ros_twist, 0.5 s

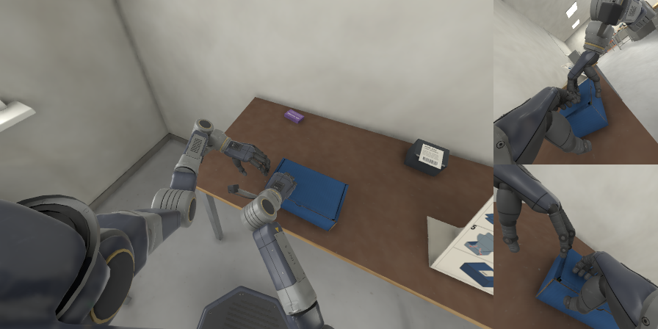R 488 29 872, 34 -9 -94, 91 -23 35, 50, tips 15 15 125, 21 79 126, 4 81 125, -13 80 122, -27 82 109. L 527 124 885, -5 -53 -85, 9 84 -53, 80, tips 15 1 124, 21 -94 125, 4 -94 125, -13 -95 121, -28 -96 107. Base. Camera 106 24 1481, 59 18 -79, 30 -96 0

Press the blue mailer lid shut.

right_twist: {linear: {x: -0.002, y: 0.000, z: 0.018}, angular: {x: 0.01, y: 0.07, z: 0.00}}
right_gripper: {position: 0.049}
right_thumb: {thumb_x: 0.000, thumb_y: 0.000, thumb_z: 0.000}
right_index: {index_x: 0.000, index_y: 0.000, index_z: 0.000}
right_middle: {middle_x: 0.000, middle_y: -0.002, middle_z: 0.000}
right_ring: {ring_x: 0.000, ring_y: 0.000, ring_z: 0.000}
right_little: {little_x: 0.000, little_y: 0.000, little_z: 0.000}
left_twist: {linear: {x: 0.000, y: 0.000, z: 0.000}, angular: {x: 0.00, y: 0.00, z: 0.00}}
left_gripper: {position: 0.080}
left_thumb: {thumb_x: 0.000, thumb_y: 0.000, thumb_z: 0.000}
left_index: {index_x: 0.000, index_y: 0.000, index_z: 0.000}
left_middle: {middle_x: 0.000, middle_y: 0.000, middle_z: 0.000}
left_ring: {ring_x: 0.000, ring_y: 0.000, ring_z: 0.000}
left_little: {little_x: 0.000, little_y: 0.000, little_z: 0.000}
cmd_vel: {linear: {x: 0.000, y: 0.000}, angular: {z: 0.000}}
